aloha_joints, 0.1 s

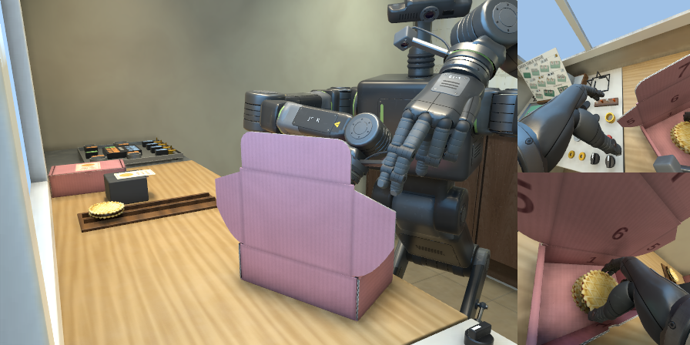R joints 98 7 -96 89 59 -100 112, 527 10 902, 0 -1 -100, 85 -53 0, 81, tips 15 -1 125, 24 95 125, 6 95 125, -10 42 59, -22 41 54. L joints 99 43 -67 92 69 -80 51, 599 189 1083, 7 -20 -98, -100 -2 -7, 96, tips 15 12 123, 24 -106 124, 7 -106 126, -10 -40 67, -22 -39 60. Torso joints 235. Base. Camera 1127 376 1223, -74 -62 -24, -64 77 -3
[1.731, 0.757, -1.174, 1.601, 1.212, -1.398, 0.896, 1.00, 0.015, 0.012, 0.123, 0.024, -0.106, 0.124, 0.007, -0.106, 0.126, -0.010, -0.040, 0.067, -0.022, -0.039, 0.060, 1.714, 0.118, -1.668, 1.545, 1.027, -1.745, 1.958, 0.85, 0.015, -0.001, 0.125, 0.024, 0.095, 0.125, 0.006, 0.095, 0.125, -0.010, 0.042, 0.059, -0.022, 0.041, 0.054, 0.235, 0.000, 0.000, 0.000]

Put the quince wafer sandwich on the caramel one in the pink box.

[1.731, 0.759, -1.174, 1.603, 1.213, -1.398, 0.896, 1.00, 0.015, 0.012, 0.123, 0.024, -0.105, 0.125, 0.006, -0.106, 0.126, -0.010, -0.041, 0.066, -0.021, -0.038, 0.060, 1.672, 0.113, -1.691, 1.533, 0.988, -1.717, 1.974, 0.69, 0.015, 0.004, 0.126, 0.024, 0.092, 0.126, 0.006, 0.092, 0.125, -0.010, 0.041, 0.060, -0.021, 0.040, 0.054, 0.235, 0.000, 0.000, 0.000]
